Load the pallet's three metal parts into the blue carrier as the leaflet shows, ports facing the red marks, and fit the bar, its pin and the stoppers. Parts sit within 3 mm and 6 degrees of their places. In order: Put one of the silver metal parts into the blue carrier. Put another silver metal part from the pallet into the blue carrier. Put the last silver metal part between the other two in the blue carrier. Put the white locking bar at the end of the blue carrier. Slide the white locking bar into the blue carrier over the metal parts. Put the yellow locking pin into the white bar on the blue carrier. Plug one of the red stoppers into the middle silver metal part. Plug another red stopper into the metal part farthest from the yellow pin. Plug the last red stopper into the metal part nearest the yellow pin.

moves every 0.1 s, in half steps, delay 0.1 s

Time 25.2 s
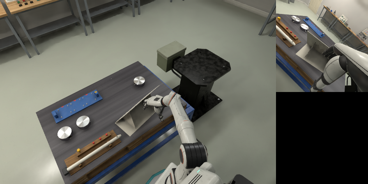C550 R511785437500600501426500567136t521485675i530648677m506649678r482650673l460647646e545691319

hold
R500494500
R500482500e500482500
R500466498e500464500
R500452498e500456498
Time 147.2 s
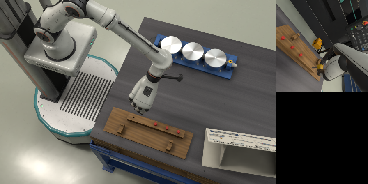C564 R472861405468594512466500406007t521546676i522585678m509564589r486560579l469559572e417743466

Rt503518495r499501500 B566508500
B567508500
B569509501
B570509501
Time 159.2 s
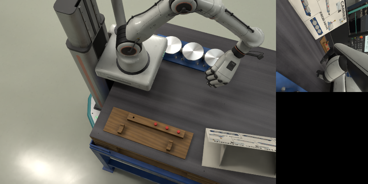C564 R555869443450584523464504407017t521540676i521593678m509562605r486557593l470556584e517742465

R429502426501498514500
R429502426501498514500
R426504426503498515500
R431502427501498514500
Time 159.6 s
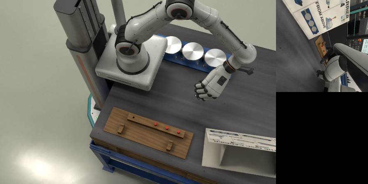C564 R537869424441576526464503407017t521540676i521593678m509562605r486557593l470556584e514740455

R429502426501498514500
R431502427503498515500
R429504426503496515500
R429504426501496514500
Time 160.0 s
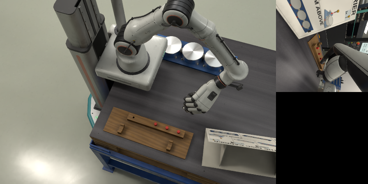C564 R524869410434570527464503407017t521540676i521594678m509562605r486557593l470556584e512740448

R429504426500498516500
R433506431501498514500
R439510436501496514500
R448516447501496511500
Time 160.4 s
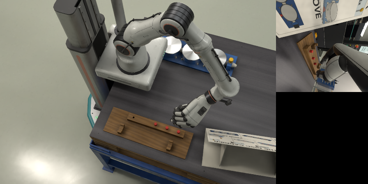C564 R509870394427562529465502406017t521540676i521594678m509562605r486557593l470556584e510742439

R461522460499498507500
R473526470498498506500
R484528482
R494528492499498502500
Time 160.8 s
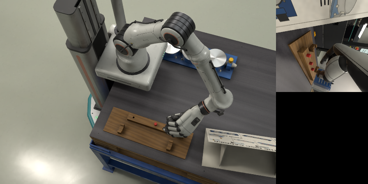C564 R501875386424558529465501406017t521540676i521594678m509562605r486557593l470556584e511746432

R497524497
R499516502
hold
hold
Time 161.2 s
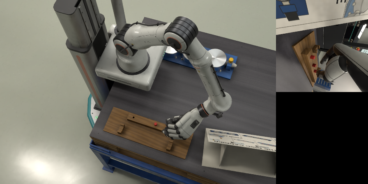C564 R500880386423557528465500406017t521540676i521594678m509562605r486557593l470556584e514750429

hold
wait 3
R500508500
R502516501
R503522503
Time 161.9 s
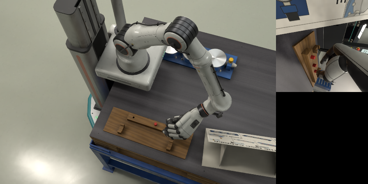C564 R500880386423558528466500406017t521540676i521594678m509562605r486557593l470556584e514750429

R502524501
R500520500
R499514502
R499508502
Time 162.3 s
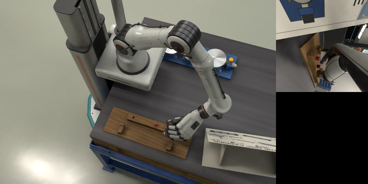C564 R501885386423557528466500406017t521540676i521594678m509562605r486557593l470556584e517754428

hold
hold
hold
Rt500505500i500494500
hold
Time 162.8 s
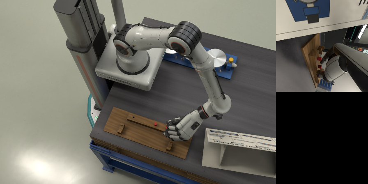C564 R501886386423557528466500406017t521540676i521594678m509562605r486557593l470556584e517755427

Ri501493499
Rt500504500i501493499
Ri501494500
Rt500504500
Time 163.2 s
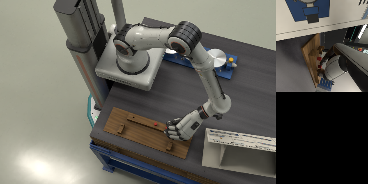C564 R501886386423557528466500406007t521545676i522586678m509562605r486557593l470556584e517754427

Rt500504500i500496500
Rt500504500i500494500
Rt500501499i500497499
Rt501505498i501493497m500500498r500500498l500500498
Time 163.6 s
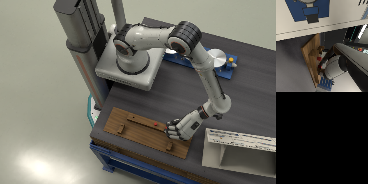C564 R501886386423557528466500406002t521548677i522582679m509562605r486557593l470556584e517754427

Rt501510497i502489496m500499495r500500496l501500496
Rt501511497i502488496r500500496l501501496
Rt501511497i502486495m500500495r500500496l501501496
R499494502t501511497m500500495r500500496l501501497
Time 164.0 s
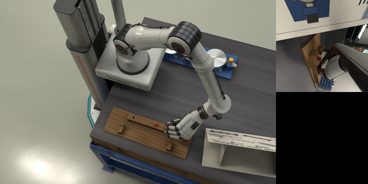C564 R501886386423557528466500406000t521550676i523581678m509562601r486557590l470556581e517754427

R499488502r500500496l500501497
R500480500t501509497i502489496m500500496r500501496l500501497
R500472500t501506498i501494498m500500496r499501496l500501497
R499462502t501505499i501495499m500500496r499501496l500501497
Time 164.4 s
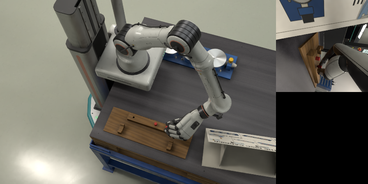C564 R501884386423558528466500406000t521549676i523580678m509562596r486557585l470558577e516753428

R499454504m500501496r499501497
R502452507503496503500t501505499r500502499
R504454514506492505500t501507498i501494498r500502499l500500499
R508460525511490509500t501508497i501492497m500501499r500502499
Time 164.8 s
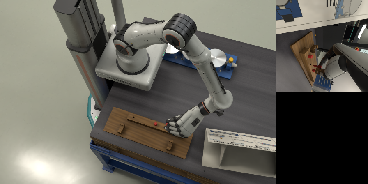C564 R501875386423557528467501406002t521549676i523580678m509563591r486559581l469559574e512747432

R513470531514486512500t501510497i501491497m500501499r499502498
R516482540517482514500t501511497i501490496m500501498l500501499
R518492547521478515500t501509498i501491497
R519500549523478516500t501508498i501493498
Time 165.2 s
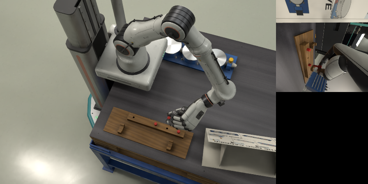C564 R504868393416548523477508403002t521549676i523580678m510564590r485561580l469559573e512744438

R517502551524476518500t501507498i501494498
R517500551523476516500t501506499i501495499m500499500
R517500551523478516500t501507498i501493498
R516500550523478516500t501509498i501492497
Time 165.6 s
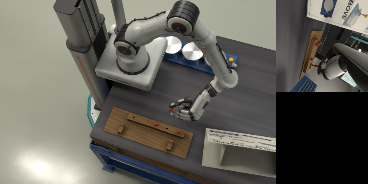C564 R508867405406531512496524403002t521549676i523581678m510564589r485561580l468560572e518746447

R514500548521478515500t502510497i502490496
R514500548521478515500t502511497i502489496
R514500548523476516500t502513496i502488496
R514498548523478516500
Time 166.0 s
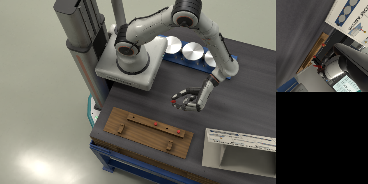C564 R511866414402519499508538408001t521549676i523580678m510564589r485561580l468560572e521747453

R514498548523478516500
R516498547523478514500
R516500550523478514500
R516500550523478516500
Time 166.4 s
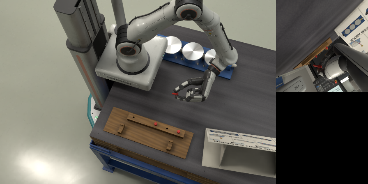C564 R515866425402507481520556420001t521550676i523580678m510564589r485561580l468560572e523748464

R516498550523478516500
R513498550521478515500
R513498550521478515500
R515498551523478516500
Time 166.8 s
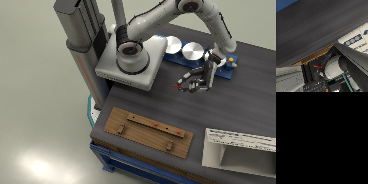C564 R519865434406499465525570433001t521550676i523580678m510564589r485561580l468560572e523748471

R516498552523478516500
R515498554521478515500
R516498555523478516500
R515498557523478516500
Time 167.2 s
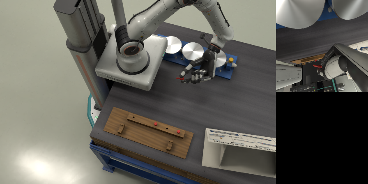C564 R523865447417494445525584452001t521550676i523580678m510564589r485561580l468560572e521748483

R515498557523478516500
R514498558523480516500
R515498560522480518500
R514498558522478518500
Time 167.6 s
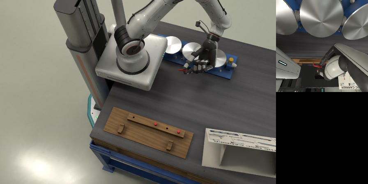C564 R527865457428493431521593469001t521550676i523580678m510564589r485561580l468560572e519748489

R514498561523478516500
R514498558523478516500
R512498557523480516500
R512498557523480516500
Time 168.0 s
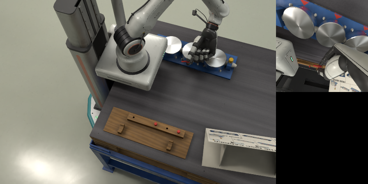C564 R531865470443496418511599487001t521550676i523580678m510564589r485561580l468560572e516748496

R512498554523478516500
R512500554523478516500
R511500553523478516500
R510500550523478516500
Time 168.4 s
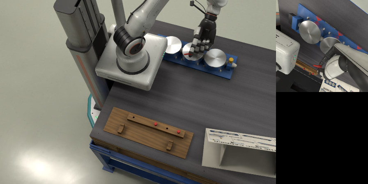C564 R535865482458504409499600505001t521550676i523580678m510564589r485561580l468560572e513748501

R507500548523478516500
R508500546523478516500
R510500545523478516500
R509500542523478516500
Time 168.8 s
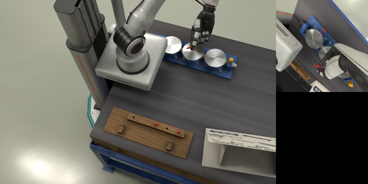C564 R537866493475515404483597519001t521550676i523580678m510564589r485561580l468560572e510748505

R511500540523478519500
R509500539523476519500
R508500538523478516500
R507498535523478516500
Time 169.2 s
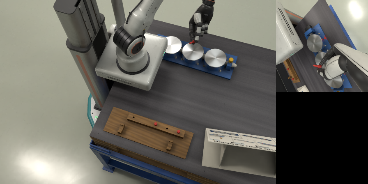C564 R540867503489528405465589530001t521550676i523580678m510564589r485561580l468560572e508748507

R509500533522478518500
R510500535522476518500
R509500536523476516500
R509500533523476516500
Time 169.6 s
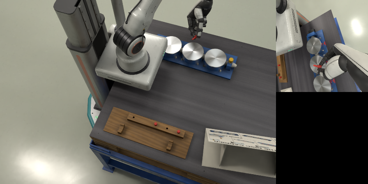C564 R543868511502543410447577535001t521550676i523580678m510564589r485561580l468560572e507747508

R509500533521478515500
R509502533521478515500
R509502533521476515500
R506502524517482514500
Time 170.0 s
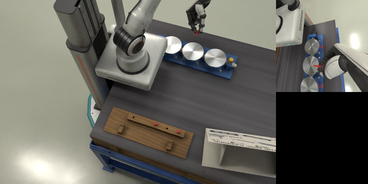C564 R546869520512558419432564536001t521550676i523580678m510564589r485561580l468560572e506747509

R502500510508492506500
hold
R498498499t502510497i501490497
Rt502506498i501494498
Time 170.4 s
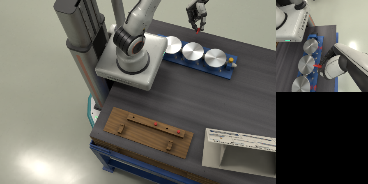C564 R547870523515564425425557534001t521550676i523580678m510564589r485561580l468560572e506747509

R499506504503496503500t502504499i501495499
R503516513511490506500m500500501r500500501l501499501
R504530517512488507500t501505499m500500502
R504542514511490506500t500507499i500493498m500500501
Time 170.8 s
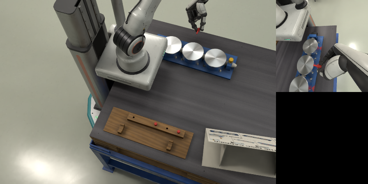C564 R547872525516567427423554533002t522549676i523581678m510564589r485561580l468560573e506748509

R499550504506494505500t501508498i501492497r500500499l501500500
R498548496t501509497i501491497m500500499
R495542491t501511497i502490497l500500499
R495534488t501512496i502488496r500501499
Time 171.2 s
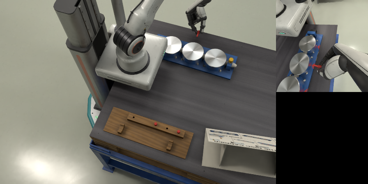C564 R548882527517571431419550532001t522549676i523580678m510564590r486561580l469559573e510753512

R495520488
R495512488
R495504491t501508498i501492497m499500499l501501500
Rt500504499i500495498
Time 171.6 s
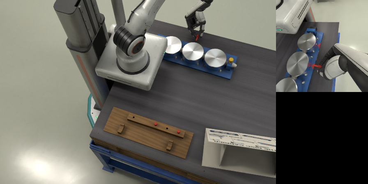C564 R547888525517571431420550532001t522550676i523580678m510564590r486561580l468559572e511755513

R498498499m500500501l501500501
Rr500499501
Rt501505499
hold
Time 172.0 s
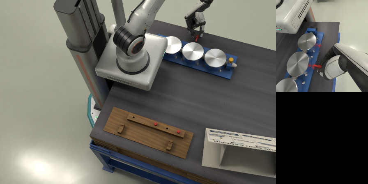C564 R546888524517571432420550532002t522549676i523581678m509564590r486561580l469559573e511755513

hold
hold
R501500493
R502502486501500498500
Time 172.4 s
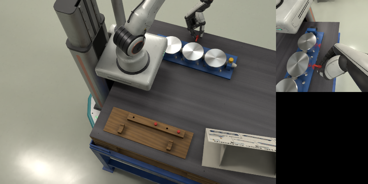C564 R546888524517571432420550532002t522549676i523581678m510564590r486560581l469559573e511755513

R501502480503502500500
R500500482503502500500
R500500484
R496500486
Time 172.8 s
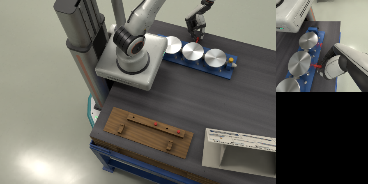C564 R547889521516572432420550533002t522549676i523581678m510564590r486560581l469559573e512754511

R495498488
R496498492
hold
hold
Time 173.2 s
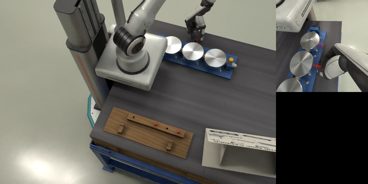C564 R546889519517572433420550533002t522549676i523581678m510564590r486560581l469559573e511753510

R498498499
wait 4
R495498488
R489498478
R488498474
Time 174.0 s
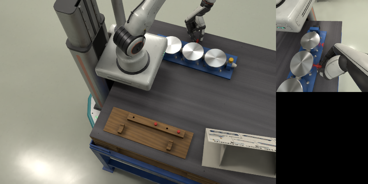C564 R546889518517572432420550533002t522549676i523581678m510564590r486560581l469559573e511752509

R491498477t500505499i501495499m500500501r500500501l501500501
R494500485
hold
Rt500506498i501494498
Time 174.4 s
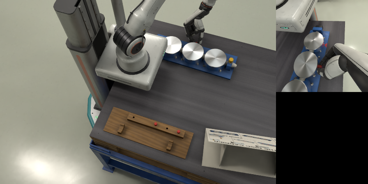C564 R544889513517572433420550534002t521549676i523581678m510564591r486560581l469559574e511750507

Rt500507498i501492498m500500499r500500499l500500499
Rt500506498i501494498
Rt500502500i500498500l501500500
Rt500499500i500501500m500500501r500500501l500500501
